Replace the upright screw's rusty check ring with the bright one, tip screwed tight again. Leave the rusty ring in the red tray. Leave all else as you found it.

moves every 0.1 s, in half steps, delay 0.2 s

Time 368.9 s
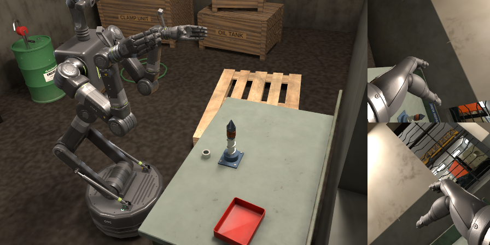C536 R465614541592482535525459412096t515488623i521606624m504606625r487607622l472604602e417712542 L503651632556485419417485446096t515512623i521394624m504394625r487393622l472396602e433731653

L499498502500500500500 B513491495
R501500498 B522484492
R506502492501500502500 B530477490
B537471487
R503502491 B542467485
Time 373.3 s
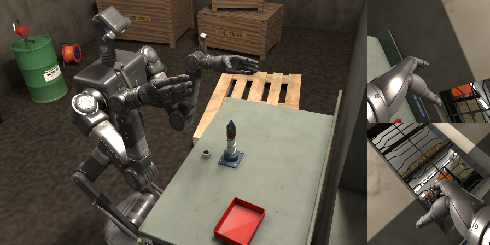C536 R493614453597483519511459409096t515488623i521606624m504606625r487607622l472604602e447712462 L546651536542485410409485460096t515512623i521394624m504394625r487393622l472396602e481730568

Li502500500m502500500r502560468l506556494
Lr502548450l507560465
Lr502519457l504536454
Lr501504477l501507468
Lr500500492l500499487
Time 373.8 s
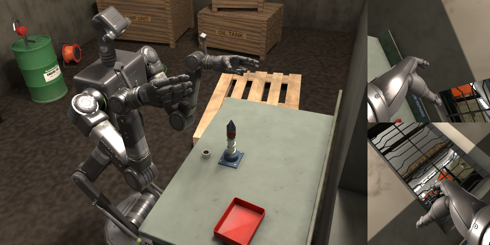C536 R493614453597483519510459409096t515488623i521606624m504606625r487607622l472604602e447712462 L546651536542485410409485460096t515512623i523394624m506394625r490460575l479463574e481730568

Lr500500497
Ll501500498
Ri501500500r500487501l500497502 Ll501500498
Ri502500500m501500500r500460494l502476507
Ri502500500m502500500r502440468l506444494 Ll500500499
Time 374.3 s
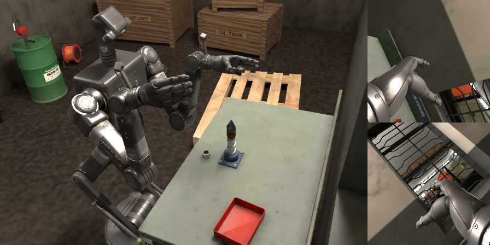C536 R493614453597483519510459409096t515488623i521606624m504606625r487603622l472604603e447712462 L546651536542485410409485460096t515512623i523394624m506394625r490460567l479461561e481730568

Rm502500500r503451451l507440465
Rr503478455l504464454
Rl501493468
Rr500500492l500501487
Rt500501500i500497501m500499500r500500497l501501495 Lt500499500i500503501m500501500
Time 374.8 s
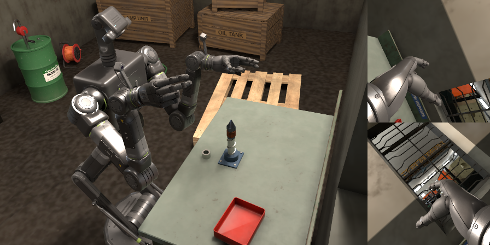C536 R493614453597483519510459409096t515488623i523606624m506606625r490540569l478538565e447712462 L546651536542485410409485460096t515512623i523394624m506394625r490460566l479461560e481730568

R504504507499498504500t500506501i500490501m500493500 L499500503504502499500t500494501i500510501m500507500
R514512512497496509500t500511501i500486501m500488500 L497504503508504500500t500488501i500514501m500512500e520502523
R526524523495494516500t500515501i501488500m500488500l500500499 L495512504517506501500t500486501i501512500m500512500e537502545
R539536530493492523500t500513500i501496500m500488500 L495518504525508500500t500488500i501504500m500512500e548500560
R547548536491490530500t500505500i500496500m500495500 L495520504532510501500t500496500i500504500m500505500e559492576
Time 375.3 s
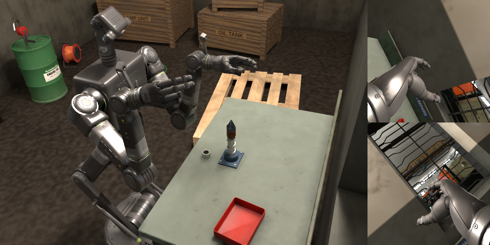C536 R496617455597489522515458411079t515499624i523591626m506595625r490540566l479539560e446712461 L546652536540491409409487462079t515501624i523409626m506405625r490460566l479461560e485731573

R549558537490490537500t500503500m500495500 L492524502536512501500t500496500m500505500e565484589
R547564536491490538500t500506500m500499500 L492526502538514501500t500494500m500502500r500500499e567476594
R544570532491490538500t500501500i500501500 L492526502538514501500t500499500i500499500m500501500e560472584
R538574528490492537500i500499500m500499500 L492526502536514501500t500501500i500501500m501500500e543472556
R532576523490492537500t500498500 L492526500538514501500t500501500m501501500
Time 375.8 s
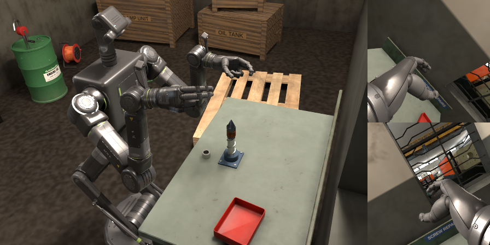C536 R509635464593522530536460416064t515509624i524588626m506588625r490540566l479539560e444712460 L544661536530521407405498469064t515492624i524412626m506413625r490460566l479461560e501726594

R525580519491492538500 L491526499538514501500
R520584517492492540500 L491526497538514501500
R516586516492494540500 L491526497538514501500
R511586513491494538500 L491526499538512501500
R505584509493494538500 L491526499536512501500
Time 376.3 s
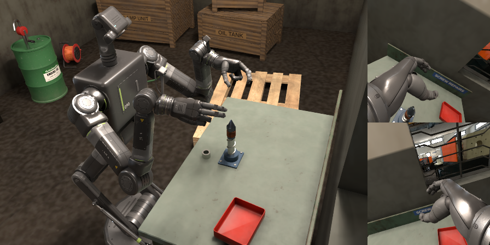C536 R516658469577555533555469422065t515507624i523587626m506587625r490540566l479539560e441714458 L542669536518552417402506482065t515493624i523413626m507413625r490460566l479461560e508719601

R500586506493496538500 L491526497538514501500e525466519
R492586502493496538500 L492526494538514501500e530456537
R488588502492496540500 L492526496538514501500e533446546
R483588499494496540500 L491528499536512501500e531442545
R478586496493498538500e476506484 L491528497536512501500e528440537
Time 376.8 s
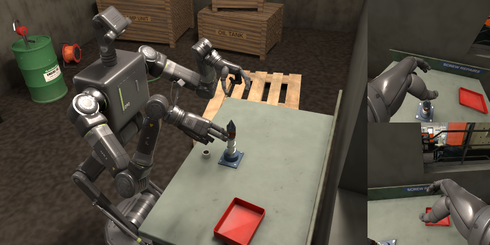C536 R515683471552580531566486426065t515507624i523587626m506587625r490540566l479539560e437716457 L540678535509578438400509497065t515493624i523413626m507413625r490460566l479461560e515709608

R478584496495498531500e462502472 L490528495536514501500e525440528
R484580495496498522500e457508478 L492528494538514501500e521438521
R489566497498500513500 L490528495538514501500e519438515
R494546500 L490528495538514501500e517438507
R496524501 L492530494536512501500e515440502
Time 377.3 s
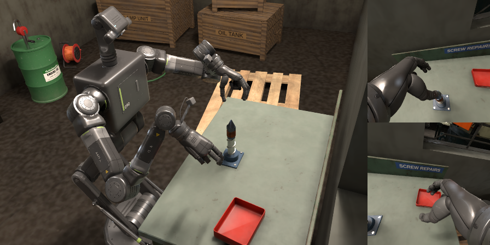C536 R510705470530591528569500427065t515507624i523587626m506587625r490540566l479539560e428719453 L538687535502594467401506511065t515493624i523413626m507413625r490460566l479461560e521693615

L492530494535512499500e513442494
L491540497532512501500e508452498
L491552497525510500500e504464501
L496554499517506501500e502476508
L498544501e500492508
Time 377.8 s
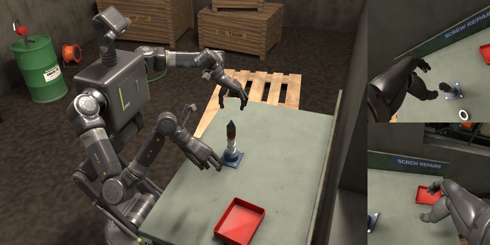C536 R509709469530591528569500427065t515507624i523587626m506587625r490540566l479539560e426721453 L536698535500600497403501523065t515493624i523413626m507413625r490460566l479461560e524679615

L498522501
R499498503 L496510501
hold
hold
hold
